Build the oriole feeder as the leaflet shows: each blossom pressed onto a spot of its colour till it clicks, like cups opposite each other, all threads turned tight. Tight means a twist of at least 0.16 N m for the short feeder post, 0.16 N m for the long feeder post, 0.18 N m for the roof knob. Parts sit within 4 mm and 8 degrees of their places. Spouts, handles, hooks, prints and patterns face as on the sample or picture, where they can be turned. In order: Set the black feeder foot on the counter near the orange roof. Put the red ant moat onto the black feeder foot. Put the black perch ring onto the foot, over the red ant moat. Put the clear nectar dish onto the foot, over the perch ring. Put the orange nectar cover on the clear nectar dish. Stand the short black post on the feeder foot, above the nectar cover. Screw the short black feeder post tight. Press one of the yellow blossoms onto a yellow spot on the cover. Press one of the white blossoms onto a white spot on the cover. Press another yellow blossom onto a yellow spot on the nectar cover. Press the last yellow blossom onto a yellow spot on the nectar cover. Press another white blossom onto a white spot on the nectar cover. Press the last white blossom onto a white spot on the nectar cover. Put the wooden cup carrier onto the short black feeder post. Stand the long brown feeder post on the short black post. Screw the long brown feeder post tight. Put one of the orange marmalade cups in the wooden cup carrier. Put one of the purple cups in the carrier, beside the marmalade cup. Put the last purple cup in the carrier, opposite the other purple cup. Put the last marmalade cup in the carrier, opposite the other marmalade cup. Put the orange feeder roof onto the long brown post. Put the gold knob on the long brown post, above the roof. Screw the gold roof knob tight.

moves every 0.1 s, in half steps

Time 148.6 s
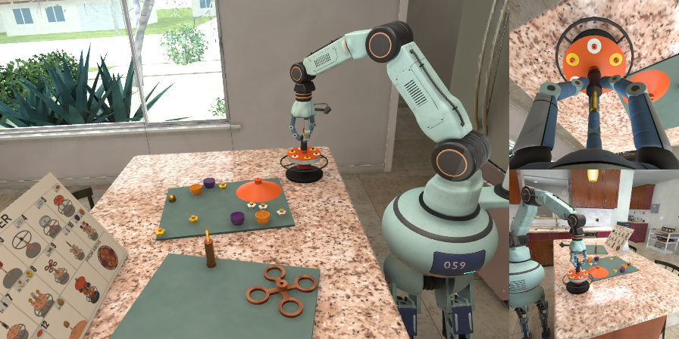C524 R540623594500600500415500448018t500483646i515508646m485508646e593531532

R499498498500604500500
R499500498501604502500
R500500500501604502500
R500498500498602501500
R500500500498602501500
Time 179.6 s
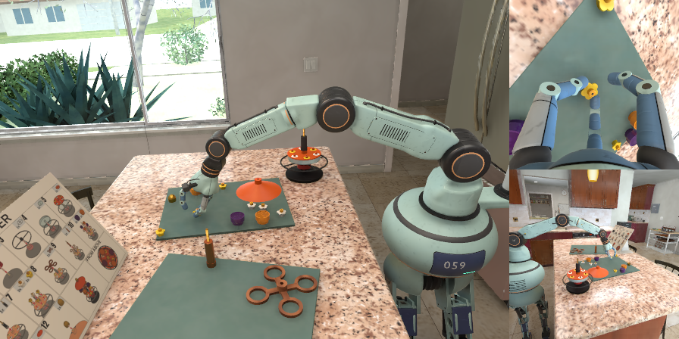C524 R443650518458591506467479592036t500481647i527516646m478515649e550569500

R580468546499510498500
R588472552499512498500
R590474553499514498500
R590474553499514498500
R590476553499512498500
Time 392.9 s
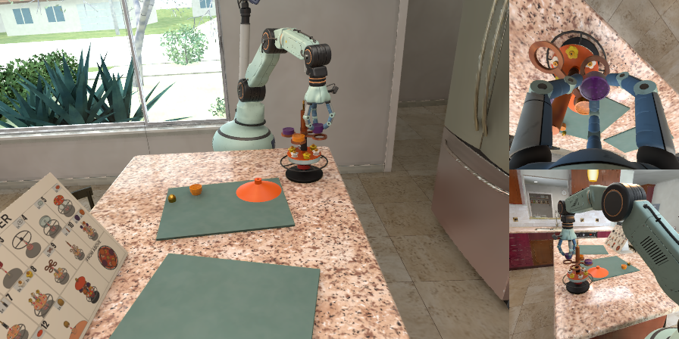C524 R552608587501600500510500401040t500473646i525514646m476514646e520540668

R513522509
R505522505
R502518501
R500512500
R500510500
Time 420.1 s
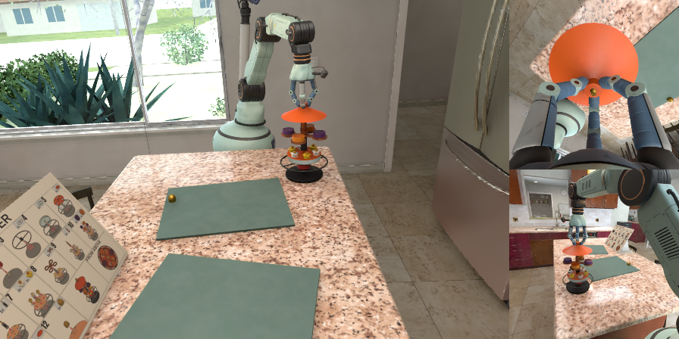C524 R540589595502600500406502466019t500481646i515508646m485509645e513530678

Rt500505498i495496498m505496498
R500500500t500499500i501500500m499501500
Rt500497500i503502500m497502500
Rt500495500i504502500m496502500
R500500500t500492500i508505500m492504500
R500496500t500494500m494503500
R500490500m496503500
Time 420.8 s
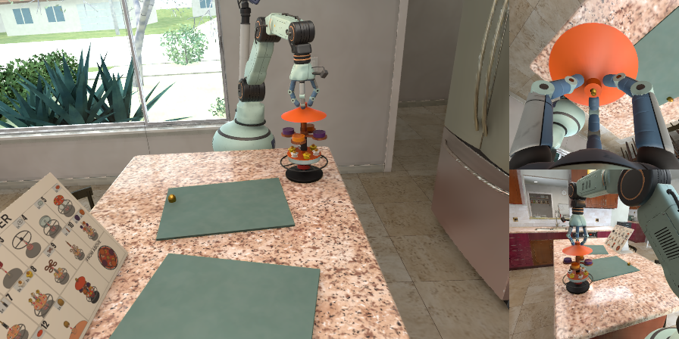C524 R540589595502600500406502466036t500473646i522512646m478513646e513530678

R500484500m498501501
R500474500
R500446500
R497422497
R485424492500502500500
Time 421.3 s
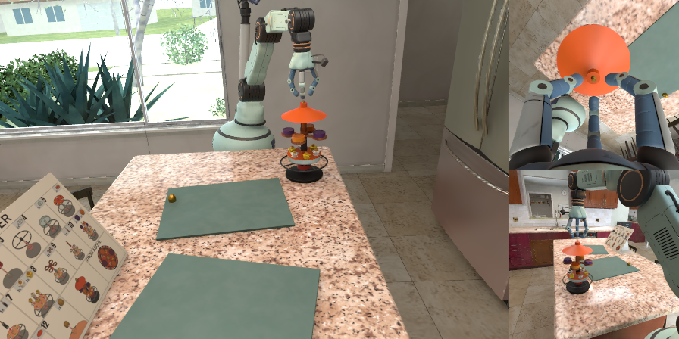C524 R540577595502600499406502466040t500472646i524514646m476514647e513531676

R475444484500504500500
R459476472500506500500
R444514464500508500500
R437546462500510500500
R435566460498510501500
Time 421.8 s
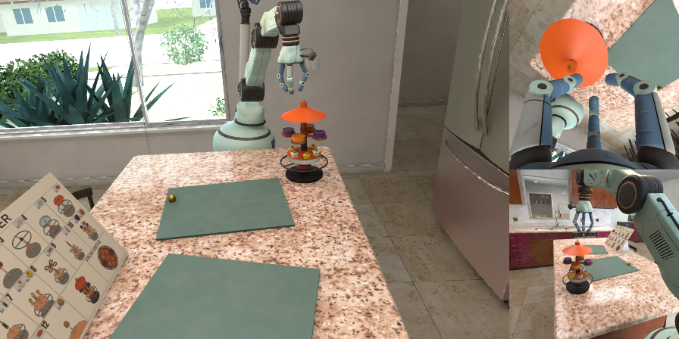C524 R528574587502600499404502472040t500472646i524514646m476514647e509535669

R436572458498510501500
R436574458499510502500
R434576456499510502500
R434574458498510501500
R437572460498510501500
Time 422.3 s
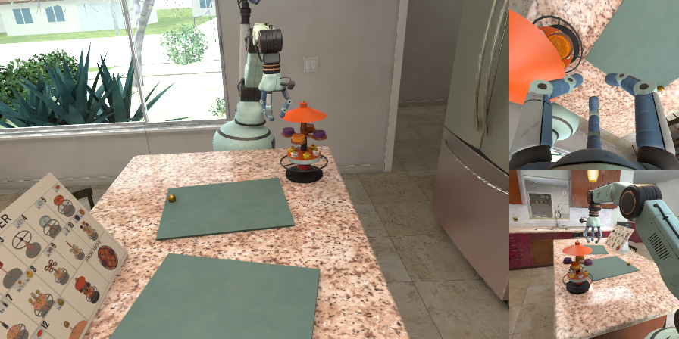C524 R510595575501600498402501481040t500472646i524514646m476514647e502540663

R437572460498510501500
R437572460498510501500
R437572460498510501500
R439576461498510501500
R443580462498508501500
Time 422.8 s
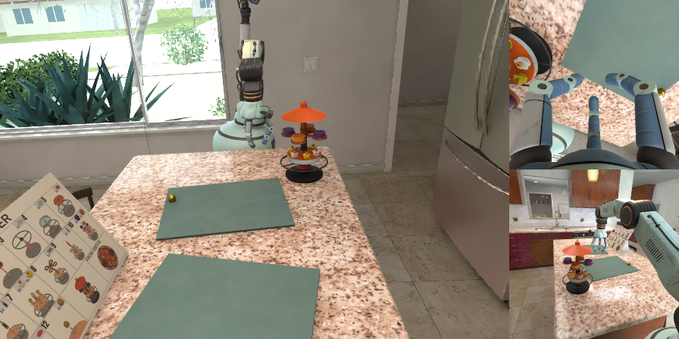C524 R493615564501600497400501491040t500472646i524514646m476514647e494550653

R454584469498506501500
R467578478498504501500
R482564488
R495544497498502501500
R500522500
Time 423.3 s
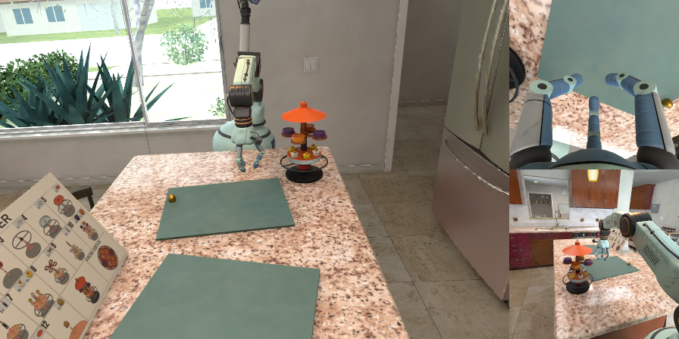C524 R485633559501600497400501494040t500472646i524514646m476514647e490559647

hold
hold
hold
B497500500
B487500500
R498500501 B474500500
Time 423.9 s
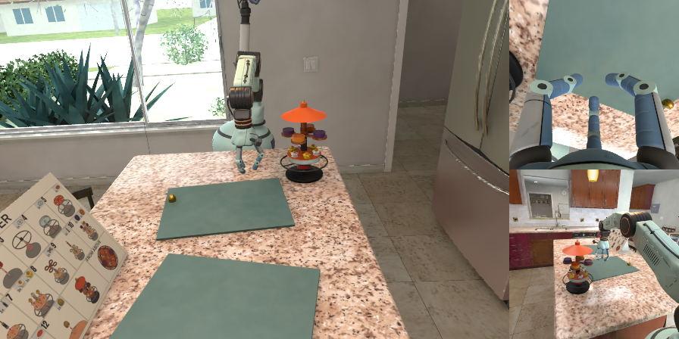C524 R484634559500600496400500494040t500472646i524514646m476514647e488559647

B460499500
B450499500
B442499501
B439499501
B440499501
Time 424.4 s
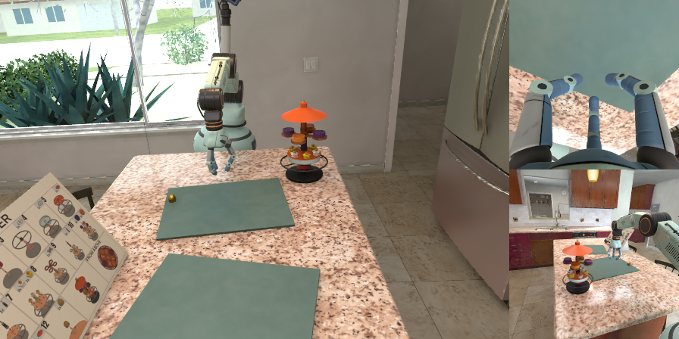C524 R456634560501600496400500494040t500472646i524514646m476514647e461559648

B445499500
B450500500
B461500500
B473500500
R504500501501500502500 B488500500
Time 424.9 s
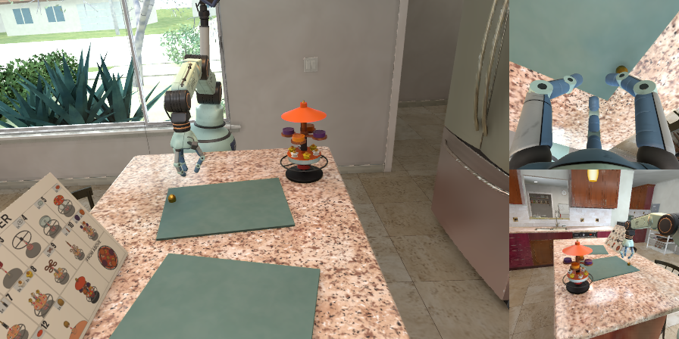C524 R430634560501600496400501494040t500472646i524514646m476514647e436559648

R508500500
hold
hold
hold
hold
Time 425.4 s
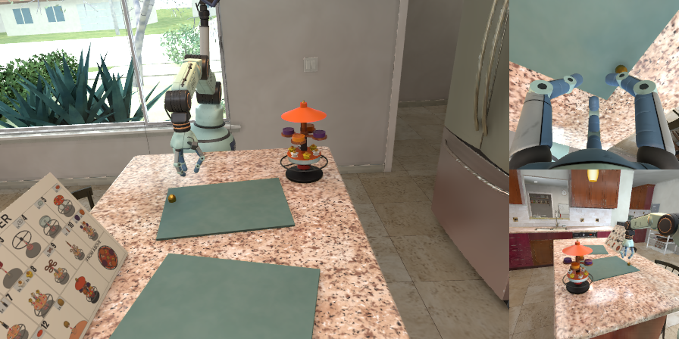C524 R431634560500600496400500494040t500472646i524514646m476514647e436559648

hold
hold
R491506496500502500500
R479514491500504500500
R464522483500506500500
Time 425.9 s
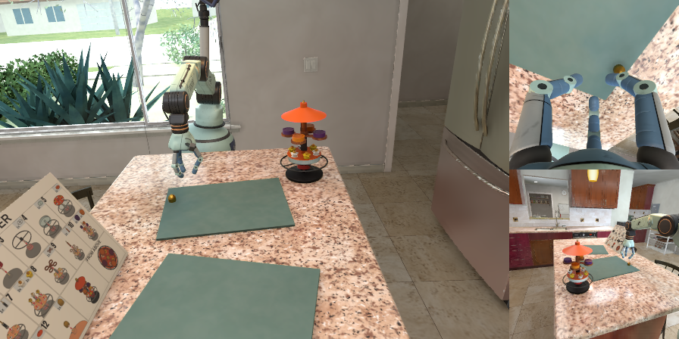C524 R429635559500600496400500496040t500472646i524514646m476514647e435561647

R452528478500506500500
R447532475500508500500
R450532477500508500500
R460526482500506500500
R474516489500504500500
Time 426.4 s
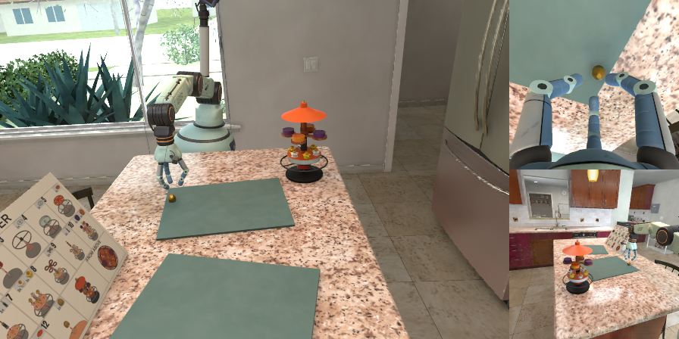C524 R416643553500600497400500502040t500472646i524514646m476514647e427575641

R488508493
hold
hold
hold
hold
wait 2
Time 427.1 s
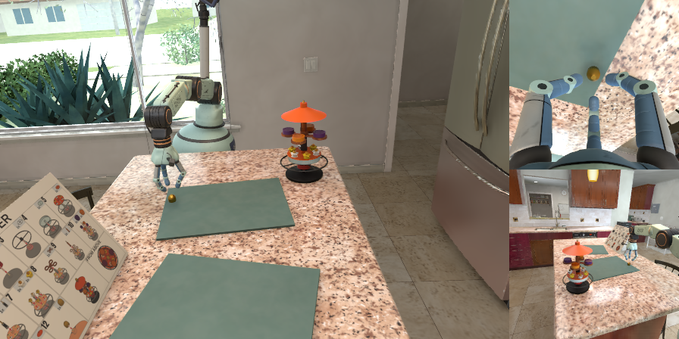C524 R415644553500600497400500503040t500472646i524514646m476514647e426579641

R501514502
R502530501
R502542501
R502550499
R500542500
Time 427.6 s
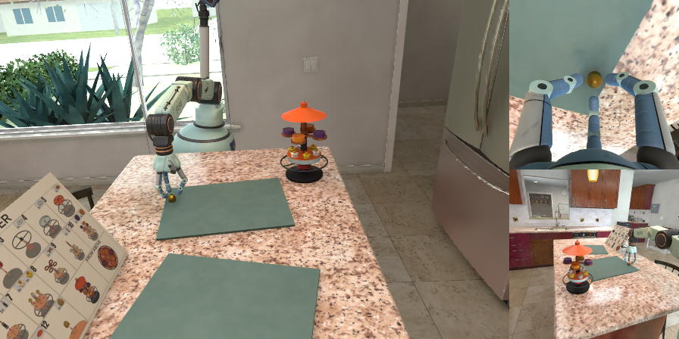C524 R415652553500600497400500503040t500472646i524514646m476514647e427580640

R500530500
R500512500
hold
hold
hold
Rt500505500i496498500m506497500
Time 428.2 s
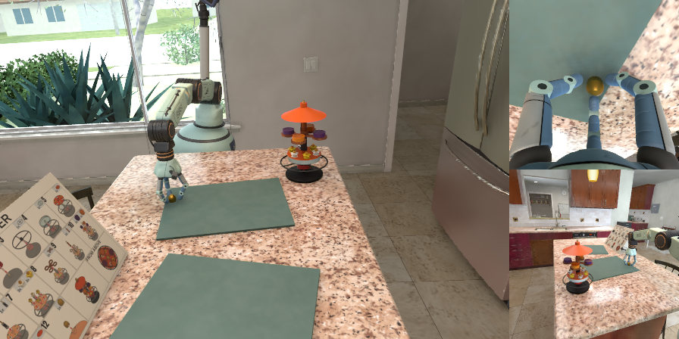C524 R415656553500600497400500503040t500472646i524514646m476514647e427581640

Rt500502500i499500500m502499499
Rt500506498i492496497m509495496
Rt500504500i496498500m505498500
Ri493496501m502499501
Rt500502501i503502502m496502502
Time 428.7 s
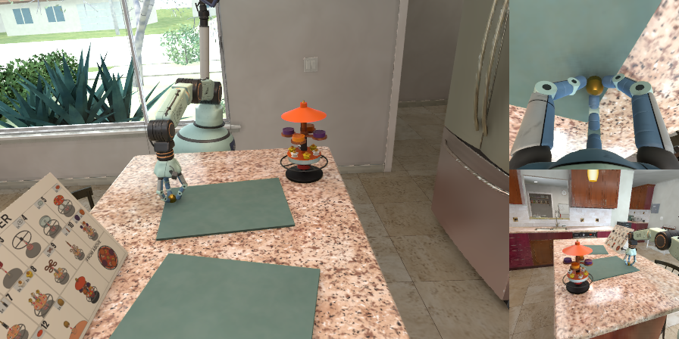C524 R415656553500600497400500503027t500479646i519511646m482510646e427581640

Rt500504500
Rt500501500i497498499m503498499
Rt500505498i489493496m510494496
Rt500509495i483490492m516491492
Rm515492493
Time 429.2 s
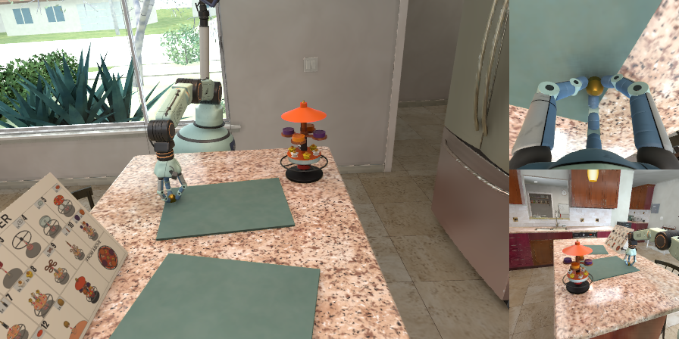C524 R415656553500600497400500503023t500481646i518510646m482509646e427581640

Rt500509496m514494494
Rm513494494
R500496500
R500492500
R502484501500494500500
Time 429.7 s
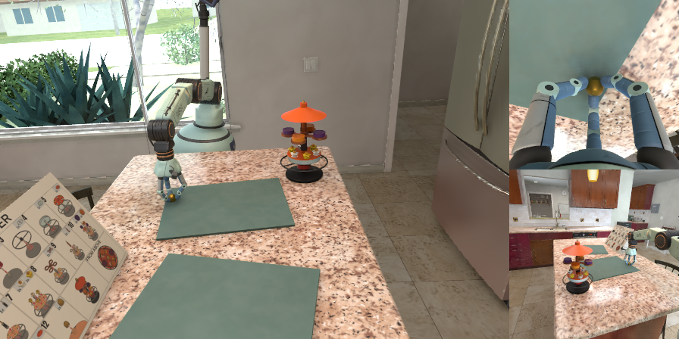C524 R415656553500600497400500503023t500481645i518510646m483509646e427581640

R507478502501482502500
R512468507501462502500
R520460511501442502500t500510496i483491492m515493493
R523456514501430504500t500512494i482490490m517491491
R525458514501424504500t500514494i480489489m519490490
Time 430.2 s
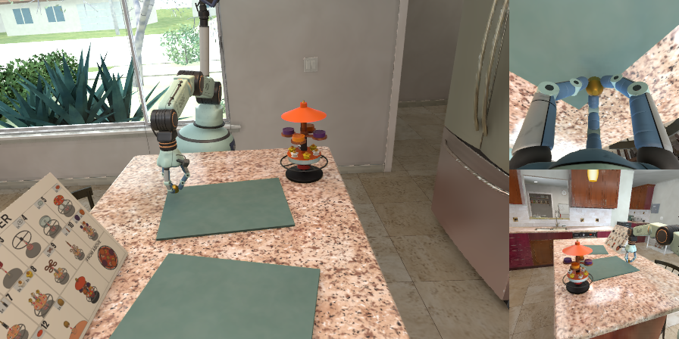C524 R419647555499600497407498462022t500481645i518510646m483509646e430572642

R525460514503422503500
R525460516503420503500m518491490
R525462514502422501500
R527462513502422501500
R525462514502422501500
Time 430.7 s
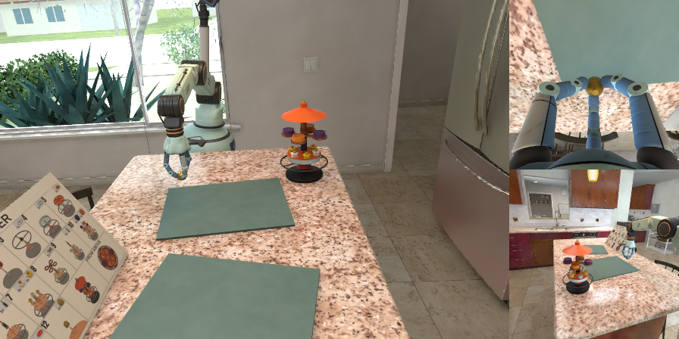C524 R426636559499600498458498409022t500482646i518510646m484509645e434563646

R525464516503422503500
R525462514501422504500
R525464514502422501500
R525464514502420501500
R525462514502420501500
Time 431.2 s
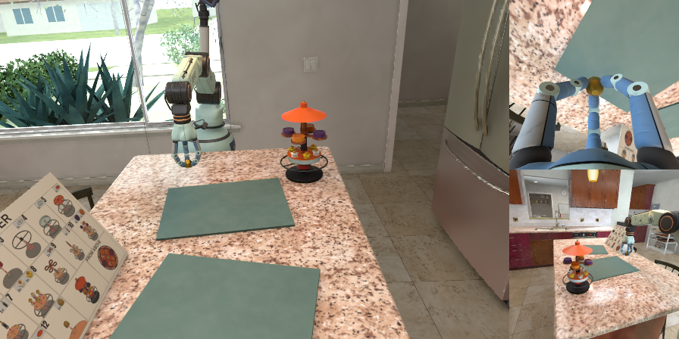C524 R433626563499600498531499405022t500482646i518510646m484509645e437556650

R525462516502422501500
R527462513502422501500
R527464513502422501500
R525462514502422501500
R525462514502420501500
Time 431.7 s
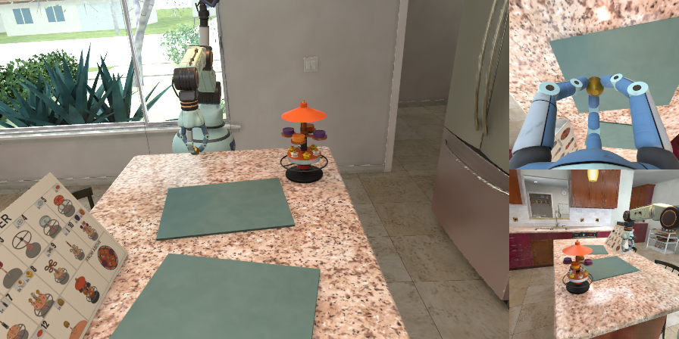C524 R439616567499600499587501451022t500482646i518510646m484509645e441550654

R525462514502420501500
R525464514502422501500
R525464516502422501500
R525462514502420501500
R525464514502420501500
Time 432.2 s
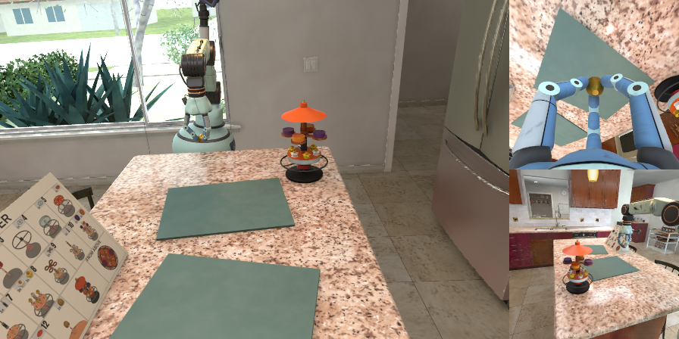C524 R446606571498600500597502523022t500482646i518510646m484509645e444546657

R527464513502422501500t500513493i479489488m517490490
R527462515502422501500
R525464514502422501500
R525464514504422501500
R525464514504426499500
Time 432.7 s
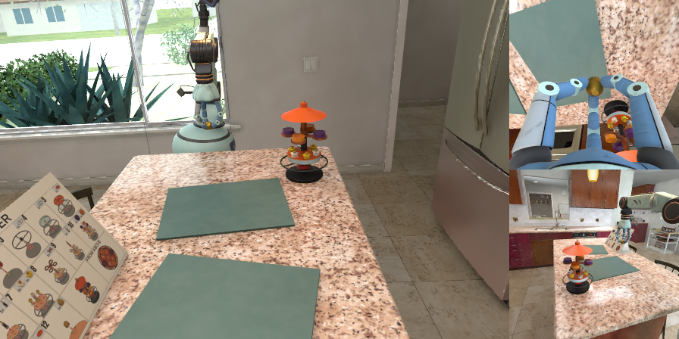C524 R453596575497600501556501583022t500482645i517510646m483508645e447544660

R520468513502432499500
R515476510502448499500
R510484506502466499500
R504494501502484499500
R502498499
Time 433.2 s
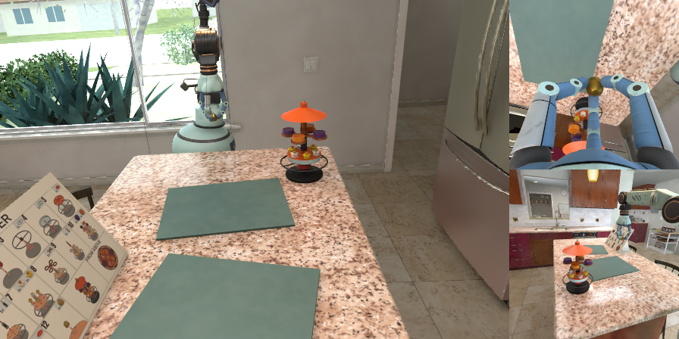C524 R457590577497600501517499599022t500482645i517510646m483508645e449543661

hold
hold
B501500500
B508501500
B520503500
B535504500
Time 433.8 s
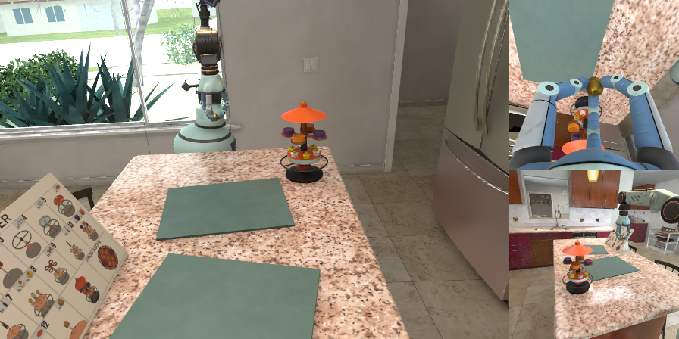C524 R460590577498600501517499599022t500482645i517510646m483508645e452543661

R511500503499498502500 B547506500
B554507500
B559507500
R500498500 B558507500
Ri480488488m517491491 B554507500
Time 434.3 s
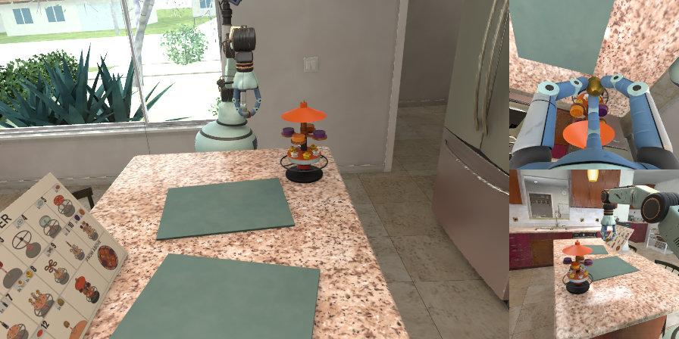C524 R491590580497600501516500599022t500482645i517510646m483508645e482543664

B547506500
B537505500
B524503500
hold
hold
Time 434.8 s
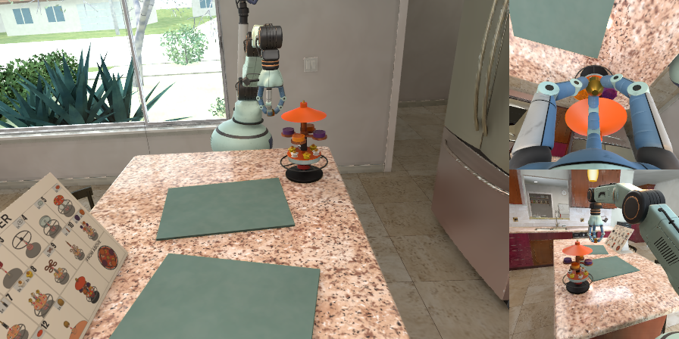C524 R509590582496600501516500599022t500482645i518509646m483508645e500543666

hold
hold
hold
hold
hold
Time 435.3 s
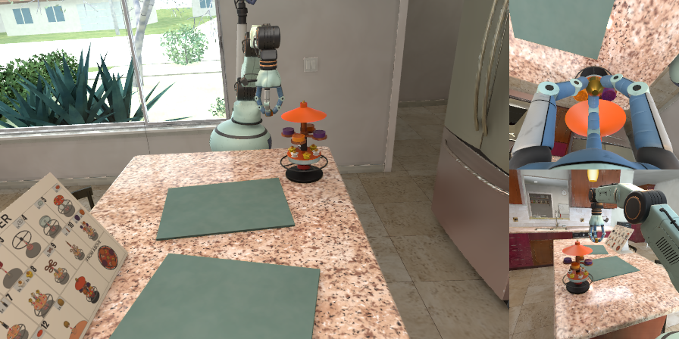C524 R507590582497600501516500599022t500482645i518509646m483508645e499543666

hold
hold
hold
R514490506500498500500
R529478513500494500500
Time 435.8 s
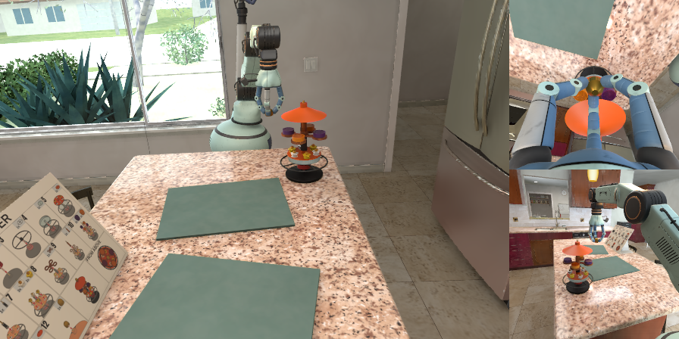C524 R508589582497600501515500599022t500482645i518509646m483508645e499542666

R552462523500490500500
R571452530500486500500
R585448536500482500500
R590454539500482500500
R593468540502482499500
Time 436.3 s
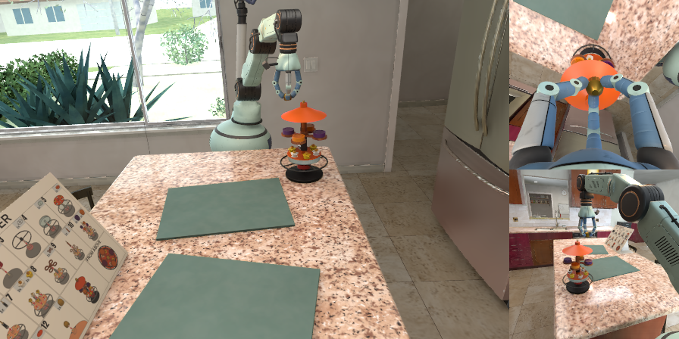C524 R528577591497600500502500600022t500482645i518509646m483508645e508540670

R586486538502482499500
R566504527500486500500
R543510519499492498500
R519508509
R505502503
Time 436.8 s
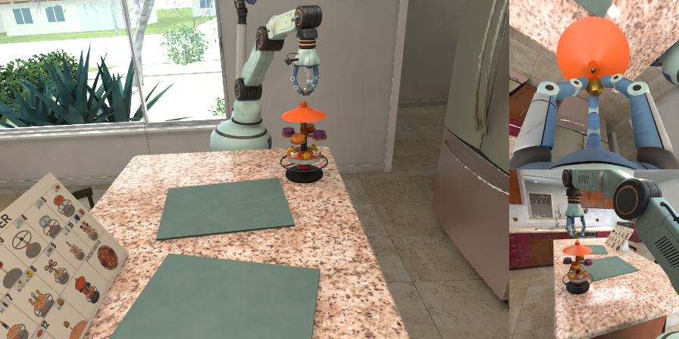C524 R543577597497600500491500600022t500482645i518509646m483508645e514538675

hold
hold
hold
hold
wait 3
R495504495499498504500
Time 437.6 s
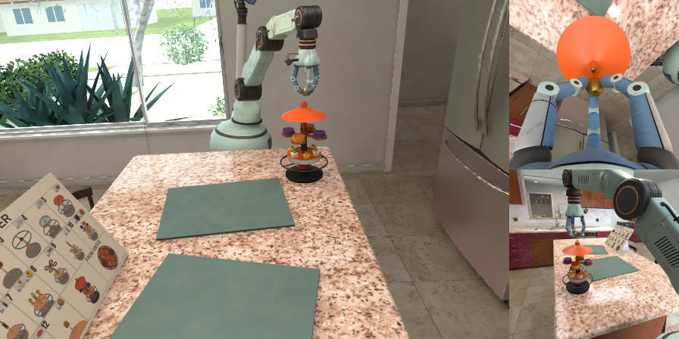C524 R543577597497600500491500600022t500482645i518509646m483508645e514539675

R488510489498498509500
R488518489500500508500
R491522492500500506500
R495520495
R498512499
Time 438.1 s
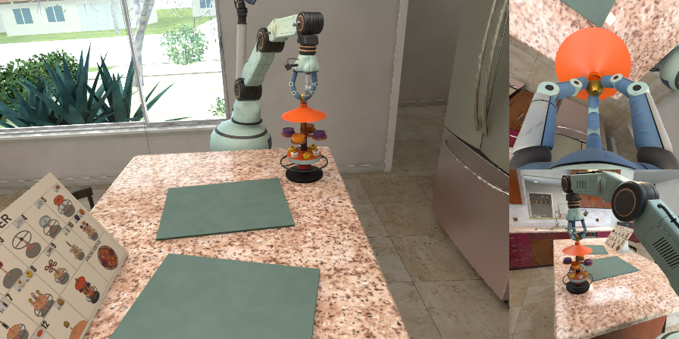C524 R540582595491600499491500600022t500482645i518509646m483508645e515540674

R498510501
R500508500
R500506500
R500506500
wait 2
R500504500500544500500t501511495i481489489m515492493
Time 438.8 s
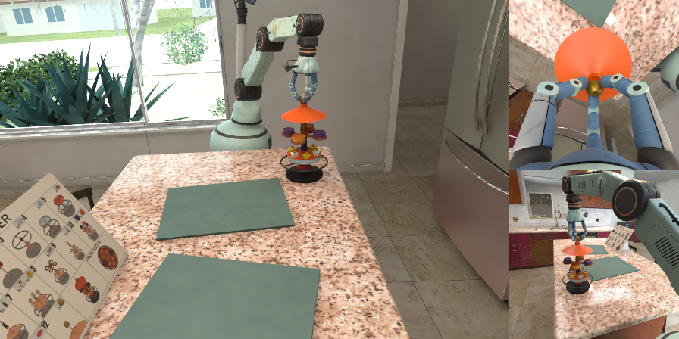C524 R540583595491600499491500600022t500482645i518509646m483508645e515539674

R500504500500588500500t501510496i482490490m513493494
R499504498502602499500t501510496i483491491m512493494
R499504498502604499500t501509496i484491491
R499504498500606500500i485492492m512494495
R499504498500604500500m511495495
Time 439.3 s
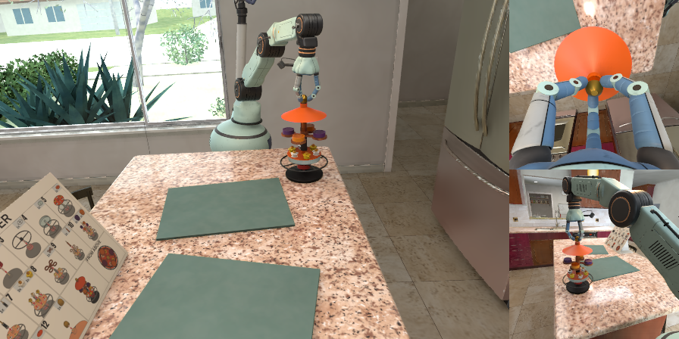C524 R540583595493600506572501570022t500481646i518509646m483508645e515545669

R499504498502606499500
R499504498502604499500
R499504498502606499500
R498504499500606500500
R498504499500604500500
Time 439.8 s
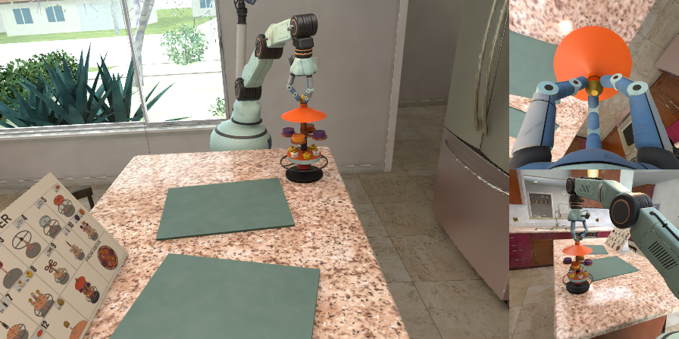C524 R540583595501600509598501479022t500481645i518509646m483508645e513545668

R500504500499604498500i486492493m510495496
R499504498499604498500
R500502500500606500500
R500502500502604499500
R500504500499604498500
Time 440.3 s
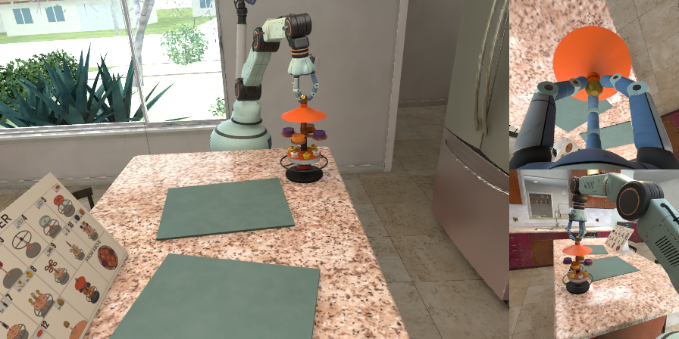C524 R540583595508600504537501407022t500481645i518508646m483508646e510539673

R500504500500604500500
R500502500500604500500i486493493
R500502500500602500500
R500502500500602500500t501509497
R500504500500604500500
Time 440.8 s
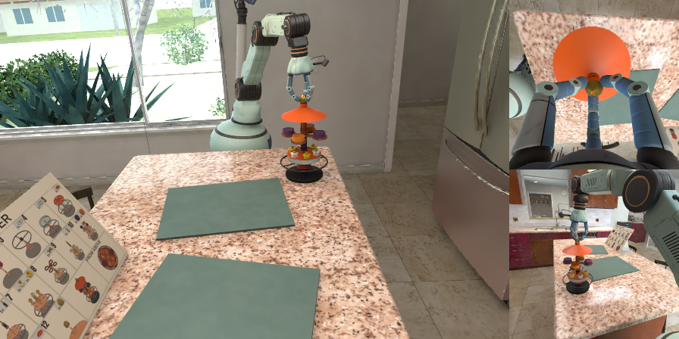C524 R540583595507600496444501417022t500480646i518508646m483508646e510533679

R500502500499604498500
R502502499500604500500
R502504499500604500500
R502504499500604500500t501508496i487493493m509495496
R502502499500602500500t501507497i488493494m509496496
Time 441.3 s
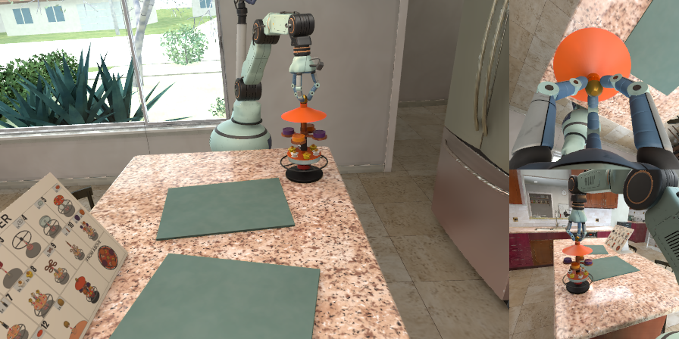C524 R540583595501600492400501500022t500481646i518509646m483508646e511532681

R502504499500604500500t501507497
R502504499500602500500t501508497i487493494
R501504498500604500500t501509496i487493493m510495496
R501504498500596500500
R500504500500560500500
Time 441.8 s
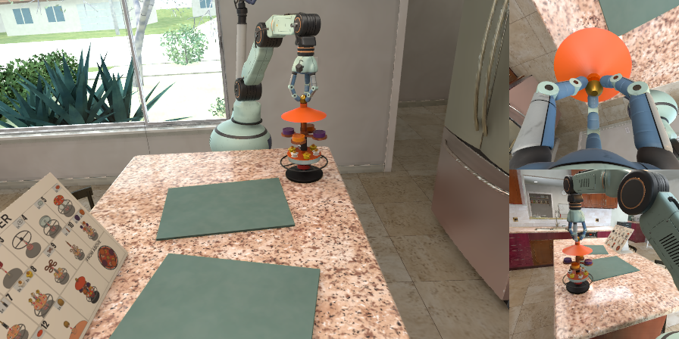C524 R540583595493600494442501582022t500481646i518509646m483508646e514535678

R500502500500522500500t501509496
Rt501509496i486492493
Rt501509496
R500504500t500507497i490494495m508496497
R500504500502496501500t500502499i496498499m503499499
Rt500499500i501501500m499501500
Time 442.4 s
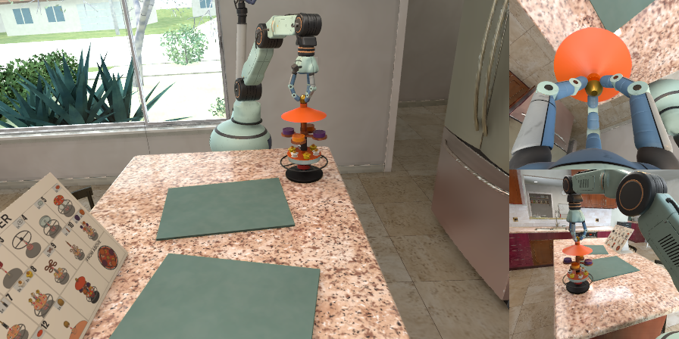C524 R540583595493600495450500587023t500480646i518509646m483507646e514536677

R499504498500492500500t500497500i503502500m497502500
R500502500500484500500t500496500i504502500m496502500
R500500500500450500500
R500500500502414499500i502501500m498502500
R498500501502398499500t500498500i501501500m498503500
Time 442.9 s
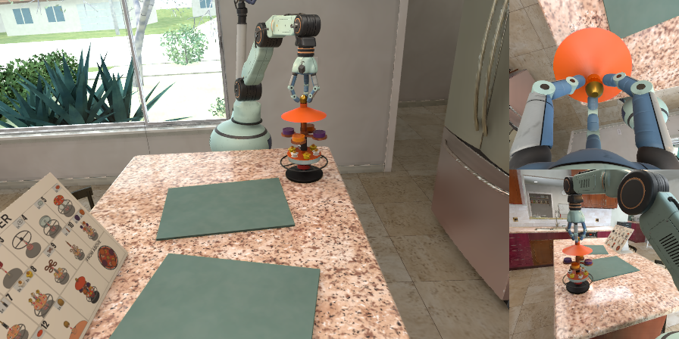C524 R540584595495600494422500563032t500476646i522511646m478510646e513535679

R498498501501396498500t500498501i501502501m499503501
R498500501502396499500
R498500499502394499500
R498500499502396499500m500501500
R498500499500398500500
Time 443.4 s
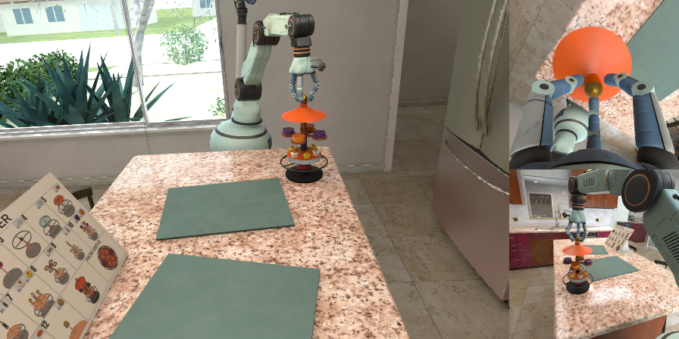C524 R540584595502600494405501470036t500474647i523513647m477513647e511533680

R500500500501396502500
R500502500501396502500
R499502498502396501500
R499500498501396502500
R499502498501396502500
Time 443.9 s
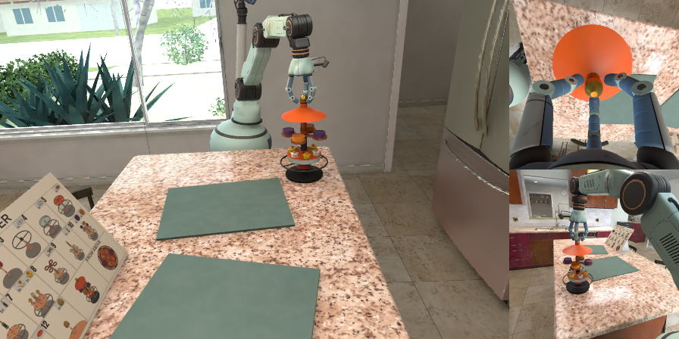C524 R540584595505600499472501404037t500474647i523513647m477513647e510535677

R500500500501396502500
R502502499501396502500
R502502499499396502500
R502500499499396502500
R500500500499396502500
